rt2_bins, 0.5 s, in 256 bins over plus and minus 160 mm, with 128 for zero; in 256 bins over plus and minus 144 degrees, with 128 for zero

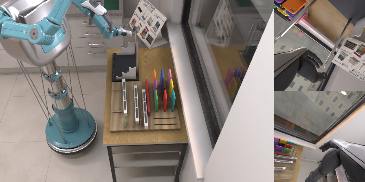R 538 -73 751, 0 0 -100, 100 0 0, 96, tips 15 -12 123, 21 106 124, 4 106 125. L 382 515 340, -10 99 0, -91 -9 40, 26, tips 15 -26 125, 21 -67 125, 4 -67 125. Base. Camera 1171 -928 1466, -31 59 -75, 89 46 0

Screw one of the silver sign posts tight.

0 128 128 128 128 128 128 0 128 128 128 128 128 128 128 128 128 145 133 106 130 115 141 186 128 128 128 128 128 128 128 128 128 128 128 128
